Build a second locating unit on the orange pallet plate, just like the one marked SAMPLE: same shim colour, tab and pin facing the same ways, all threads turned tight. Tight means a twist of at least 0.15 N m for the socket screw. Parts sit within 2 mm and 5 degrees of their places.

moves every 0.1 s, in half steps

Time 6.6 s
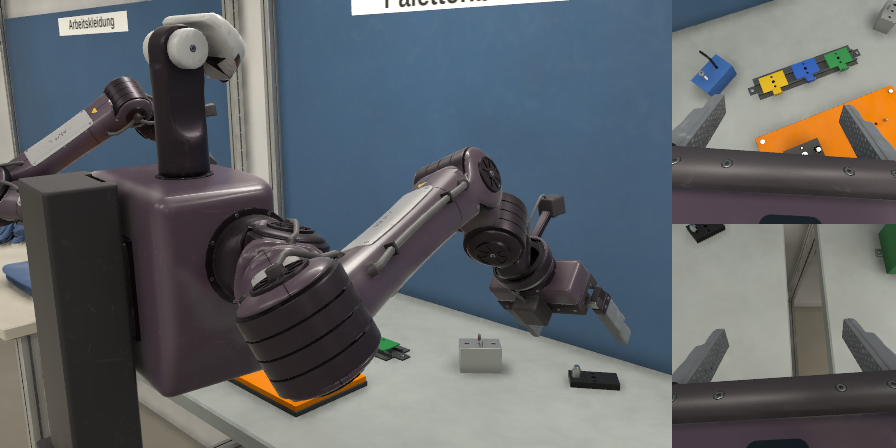C514 R575591471558573536567482428110e492553387 L448572621564573523528505404110e347560575

R499498498 L499500498
B499498504
B497494515
R499500498 B495488531
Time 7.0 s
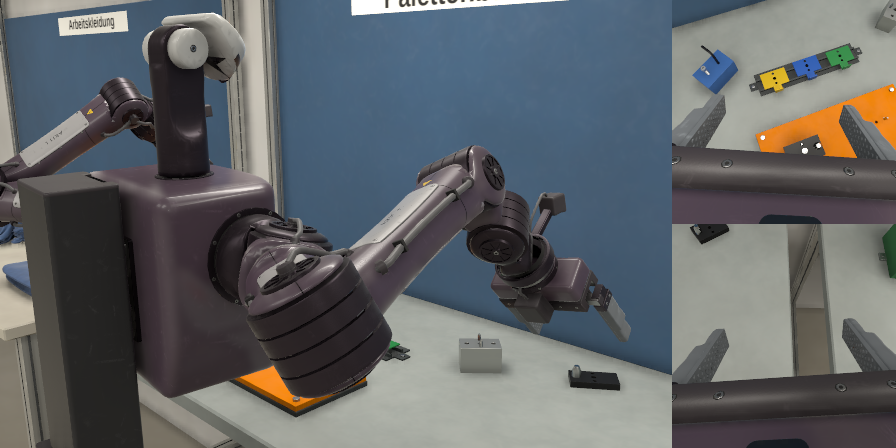C514 R576591474557573537569482430110e495553387 L444572620563573525531505405110e346560573

B493482545
L499496494 B491476556
B490473563
B489471568
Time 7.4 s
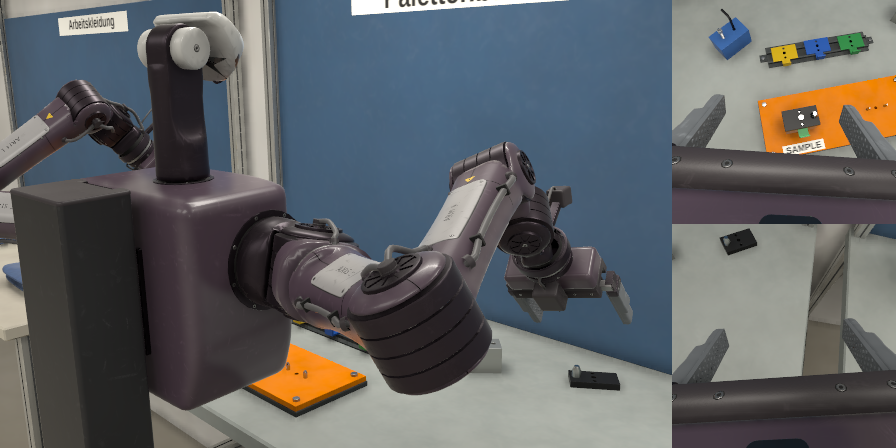C514 R581591487549573547580482443110e515553388 L425572608558573536548505412110e337560547

B489471570
B490472568
B491475562
B492478553
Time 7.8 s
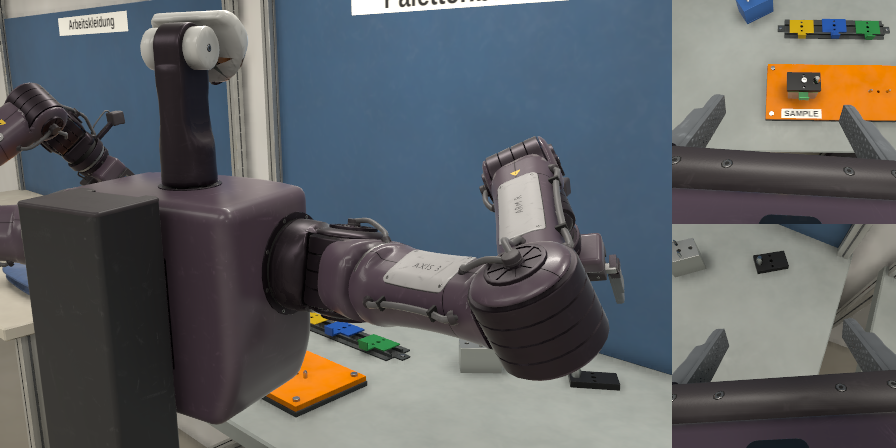C514 R584591504539573556590482461110e539553394 L407572591550573547564505424110e333560513

B493483542
B495489528
B498495512
hold
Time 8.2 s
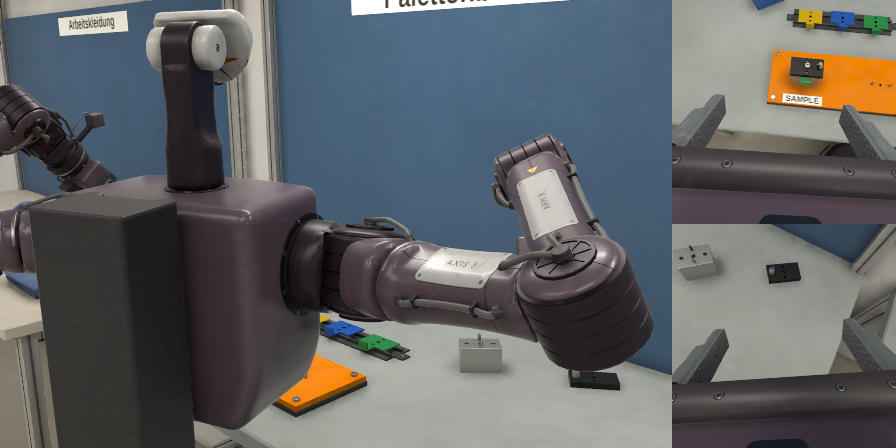C514 R584591510535573558593482467110e550553398 L402572585546573550569506428110e333560497

hold
hold
hold
hold
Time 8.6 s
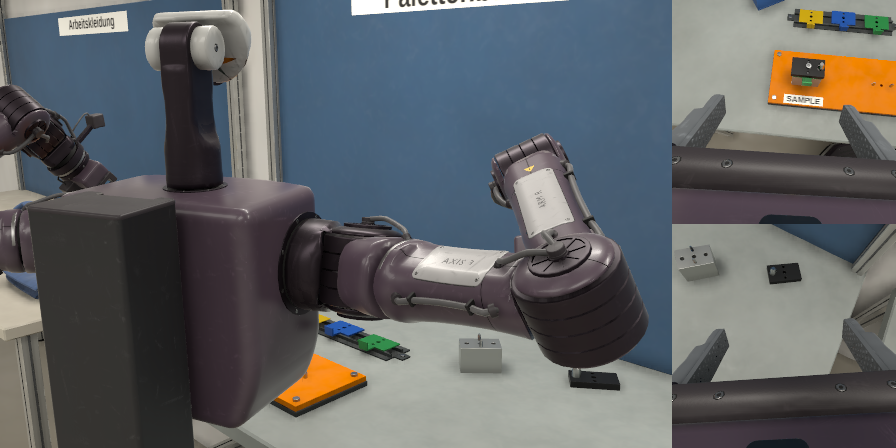C514 R584591510535573558593482467110e549553398 L402572585546573550569505428110e333560498

R501498497 L501496497
R499490498e500490500 L499490498e500490500
R497476499e500476500 L497478499e499478498
R497466499e500464500 L499466498e501466497
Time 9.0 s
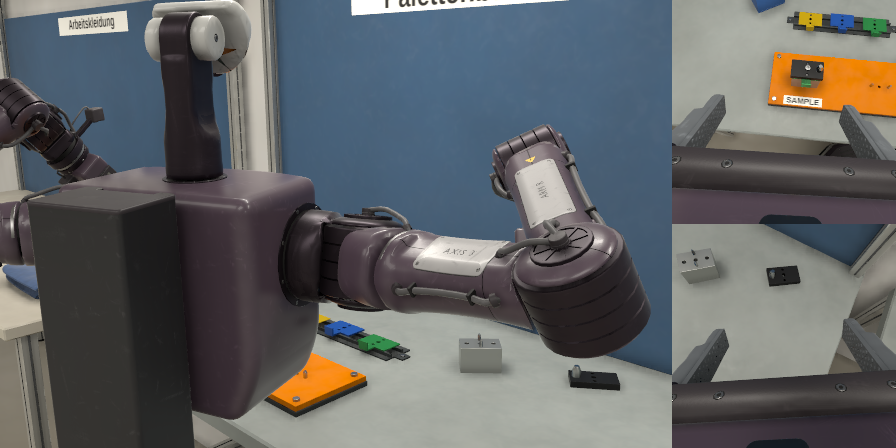C514 R584587510535573558593482467110e549551398 L402568585546573550569505428110e333558498

R499456498e501460502 L499456498e500458500
R499446498e504460503 L499446498e499454507
R499452498e503458501 L499450498e498456505
R500456500e500456500 L500456500e500456500
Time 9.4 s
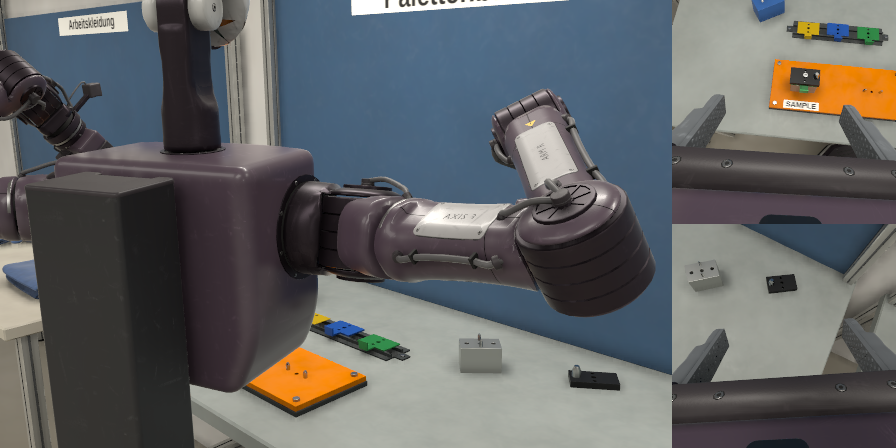C514 R584577510535573558593482467110e550542398 L402557585546573550569505428110e333548499

R499460498e500460500 L499462498e501460497
R499458498e500460500 L499458498e500460500
R499460498e500460500 L499460498e500460500
R499458498e500458500 L499458498e500460500
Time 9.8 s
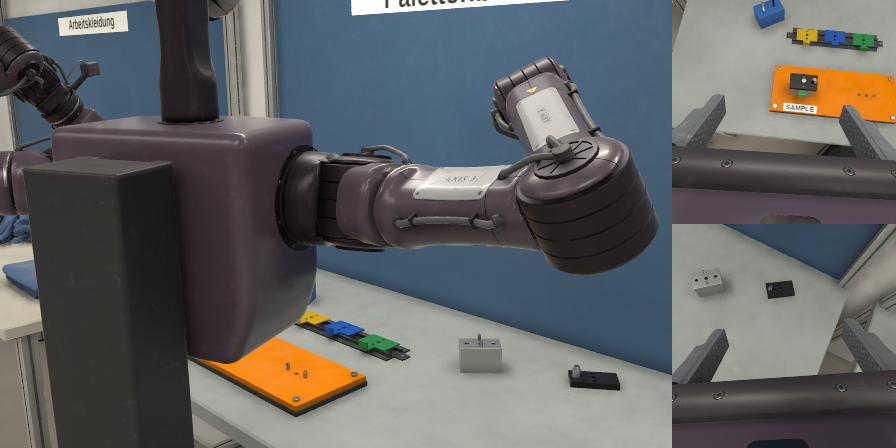C514 R584568510535573558593482467110e550533398 L402549585546573550569505428110e333539499

R498458501e500458500 L499458498e500460500
R499462498e500462500 L499462498e500462500
R499460498e500462500 L499460498e500460500
R499458498e500460500 L499460498e500460500
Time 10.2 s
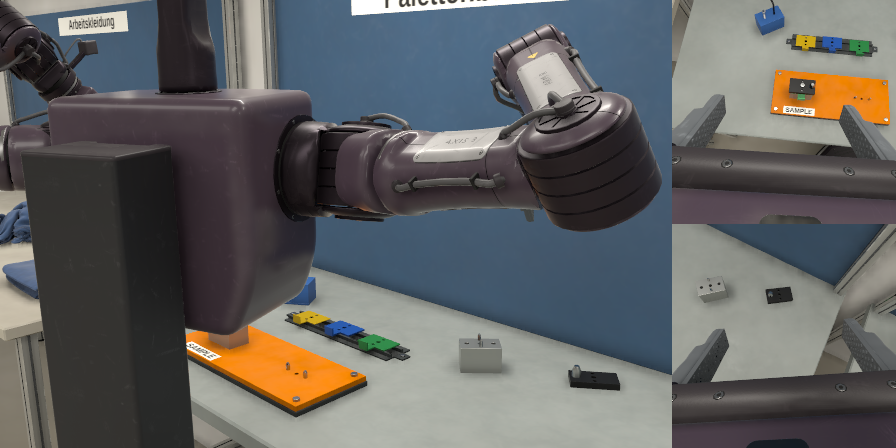C514 R584559510535573558593482467110e550524398 L402539585546573550569505428110e333530499

R499460498e500458500 L499462498e499460498
R499466498e496456497 L499466498e502462495
R499478498e496466497 L499478498e502472495
L499490498
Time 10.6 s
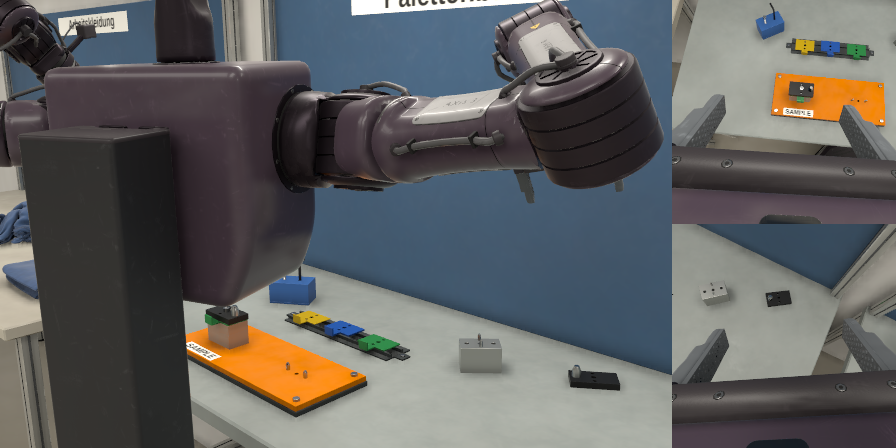C514 R584553510535573558593482467110e549515398 L402534585546573550569505428110e333522498

hold
hold
hold
hold
R505488520505498497462 L513512511498500501460
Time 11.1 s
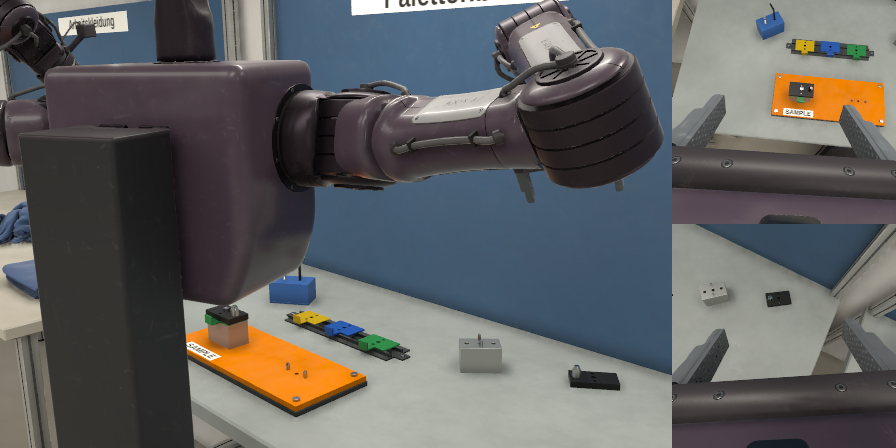C514 R584553510535573558593482467110e549515398 L402534585546573550569505428110e333522498

R512478546512496493500 L529528527497500502460
R520470573517496490500 L546544545495500503460
R527464593521494488500 L558554559496500505460
R529460601524496489500 L565562562496500505460
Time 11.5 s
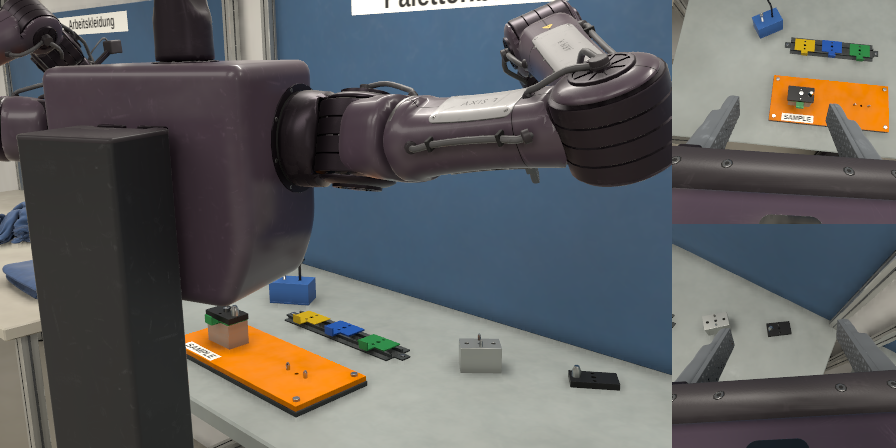C514 R588547525537563568593479468091e559516405 L411543594544576547569505428076e332518512

R527460602526498490500 L565562560495502503468
R523460602529500491500 L563564554493502504500
R519462599530502492500 L562564550494500506500
R521466598532506496500 L565566546494500506500
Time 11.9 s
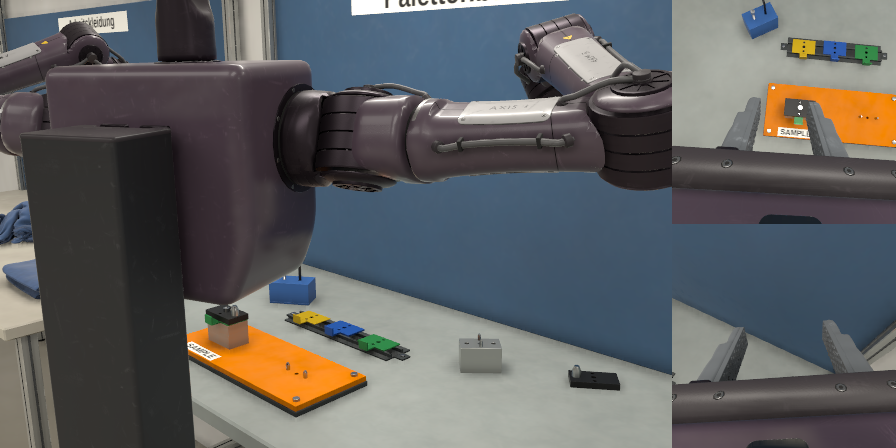C514 R594538548541545579591481464072e571521420 L426557607542580543568503427044e337519537

R522472600532512500500 L567568545494500506500
R523484599531516506500 L567572543494500506500
R525496594530520508500 L567574538494500506500
R523510581526524510500 L566576532494500506500
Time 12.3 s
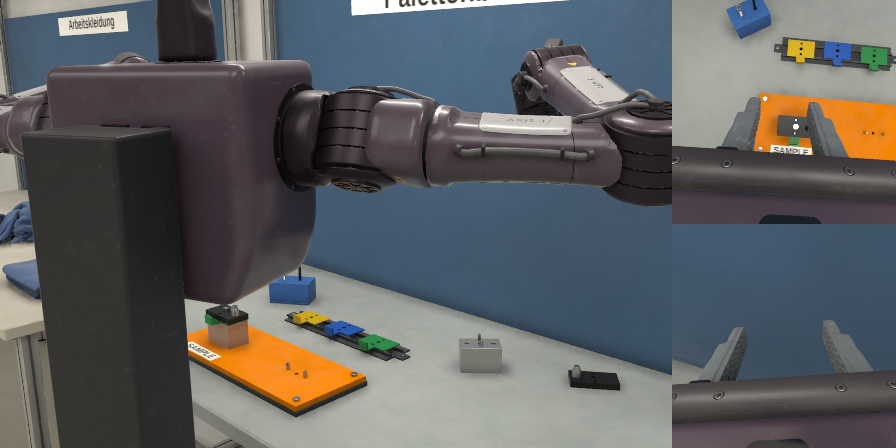C514 R600535571549529582587493451072e579529438 L441573617539584538568502426044e349530559

R519526567522526515500e514536582 L567576526494500506500e570542568
R514538554517526518500 L566578520492500507500e572540558
R511548544513528520500 L565578514492502507500
R507564537509530520500 L564582508494502506500
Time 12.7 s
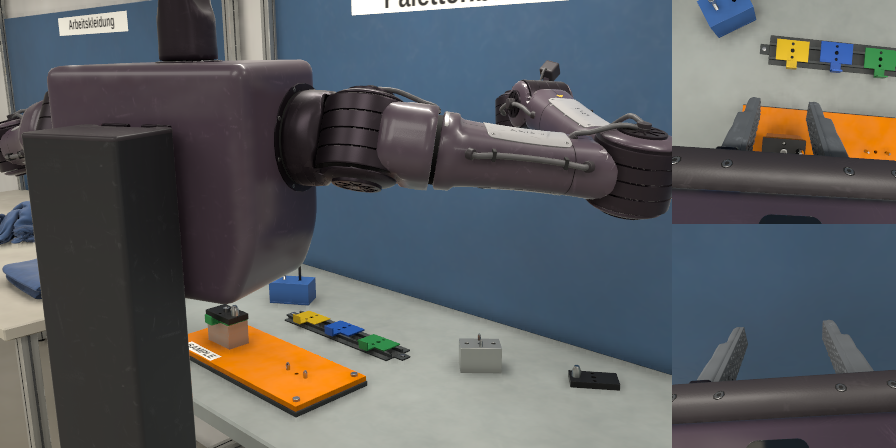C514 R604544584561526575575512435072e581537455 L456591622535588532567500426044e364539572

R502572529506528522500 L559578508494500506500
R496578521501528522500 L547570510
R489582513499528523500 L534558511498500501500
R481588506495526524500 L518542508
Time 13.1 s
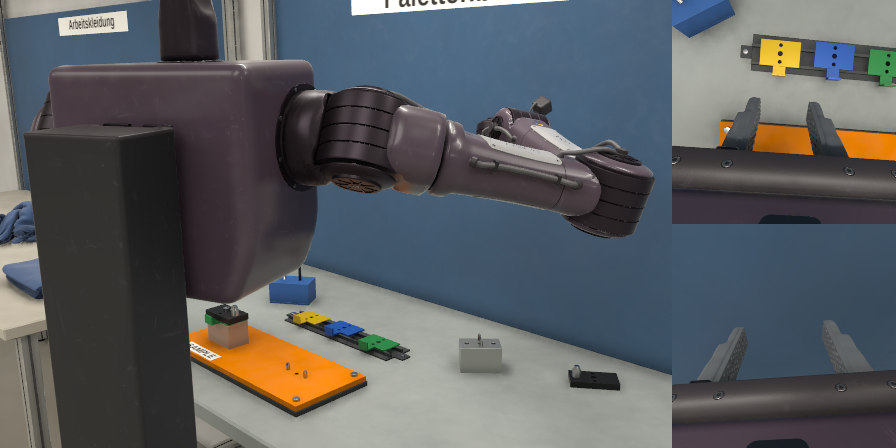C514 R604562590571536561555525420072e578546468 L468607625532590529567500426044e376547576

R474590503493526524500 L509526504
R467592498491526525500 L503512501
R462594494489524525500 L500502500
R455594489487524526500
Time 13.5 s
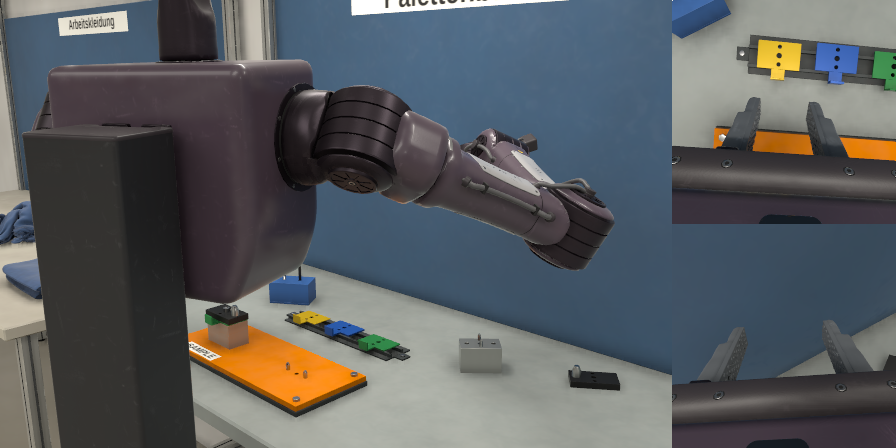C514 R597583591572554544534527410072e570559480 L469611626532590529567500426044e378548577

R448592485487522526500
R442592482484522525500
R437588478482522526500
R431586475482520526500
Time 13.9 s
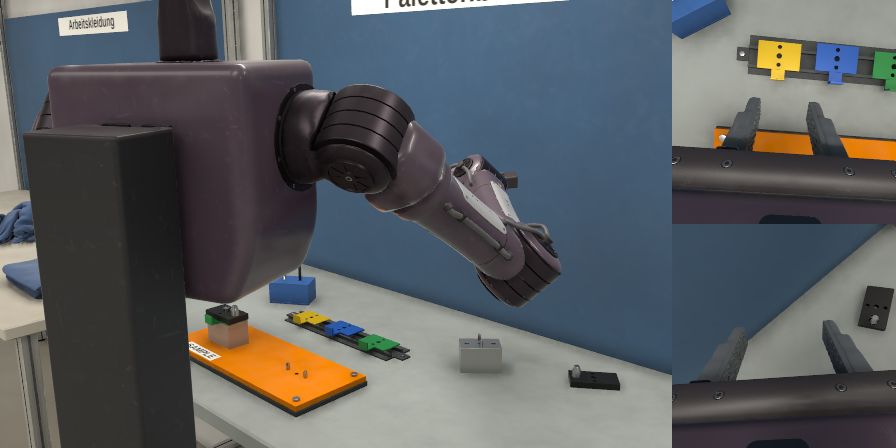C514 R585603587565572524513521403072e556574488 L469611626532590529567500426044e378548577

R427582472481518524500
R423574470481516524500
R423566470483516523500
R433556474486512519500
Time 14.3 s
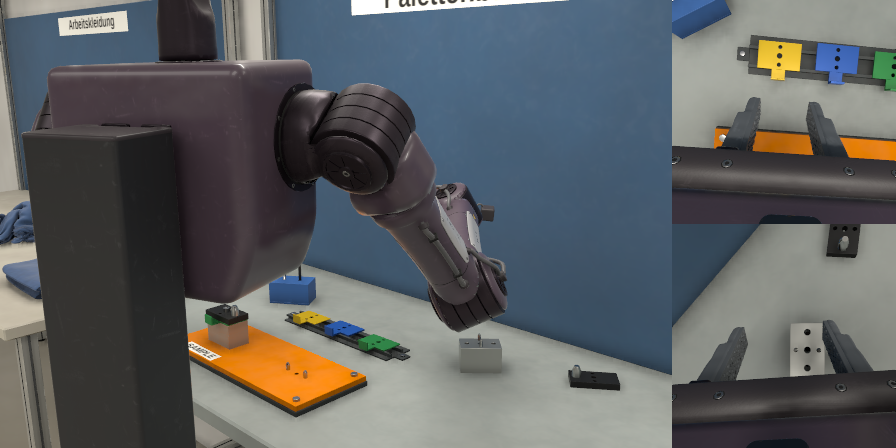C514 R568620581553585506497508400072e541584492 L469611626532590529567500426044e378548577

R446546477486510517500
R462532482491508512500
R475522489495504507500
R489510492497502504500
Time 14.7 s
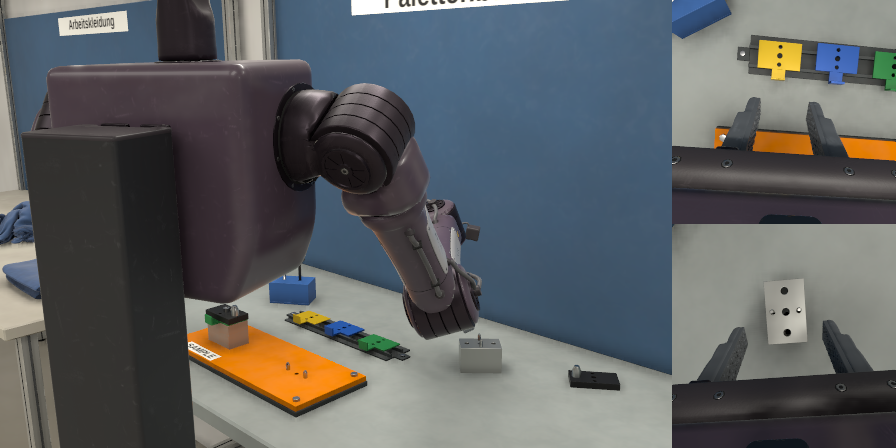C514 R559629578544590496491500400072e534587493 L469611626533590529567500426044e378548577

hold
hold
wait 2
L500496496
R500496496 L502496495
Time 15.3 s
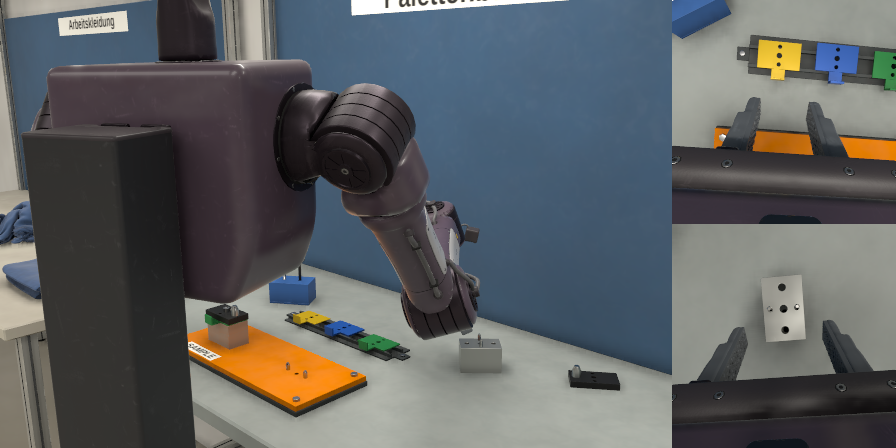C514 R558629578544590496491500400072e533587493 L469611626533590529567500426044e377548577

hold
hold
hold
R510514497
R517532497501500502500
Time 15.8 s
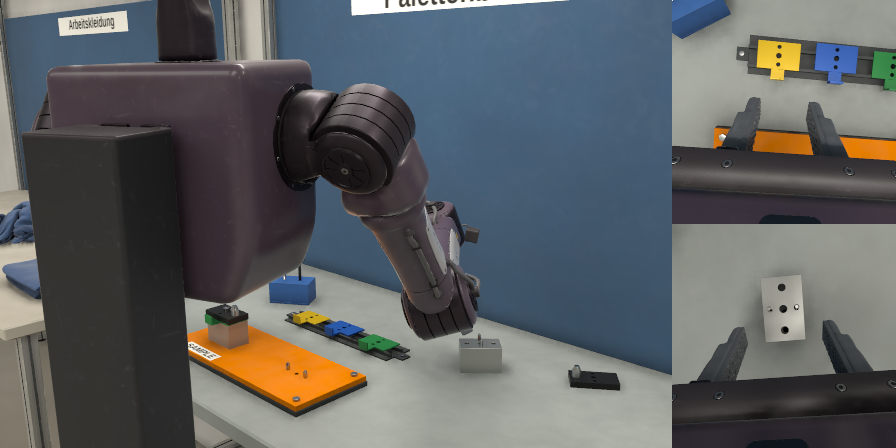C514 R559630578544590496491500400072e534587493 L469611626533590529567500426044e378548577

R521542497
R523546496
R522544494
R521540493
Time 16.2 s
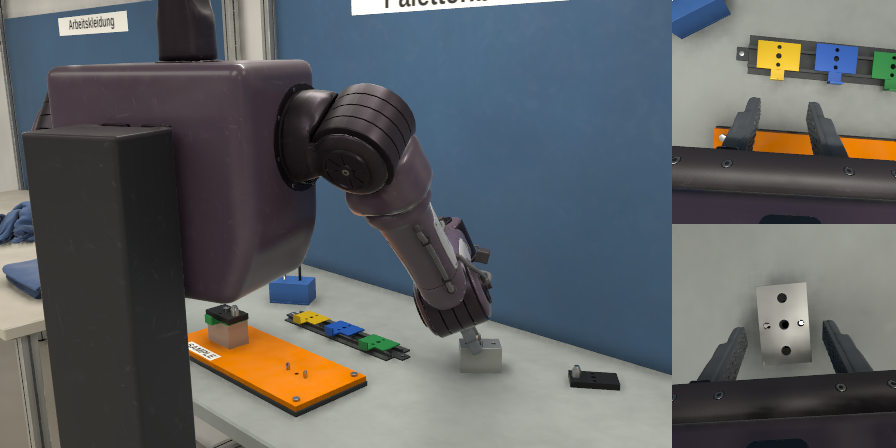C514 R564640578543590496491500400072e538585492 L469611626533590529567500426044e378548577

R518532495
R513524495
R505512497
hold
